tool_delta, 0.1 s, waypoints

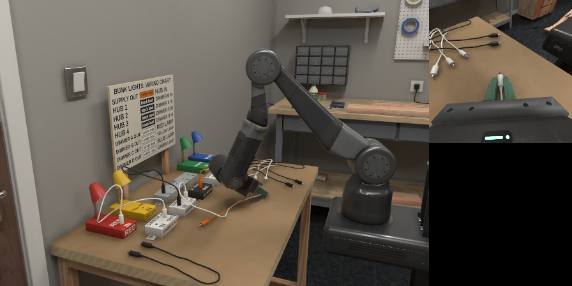R 173 551 1291, 67 58 45, 55 1 -83, 12. Base. Camera 567, 0 27 96, 100 1 0

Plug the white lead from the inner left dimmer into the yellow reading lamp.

R505500496500500499488 B500500500
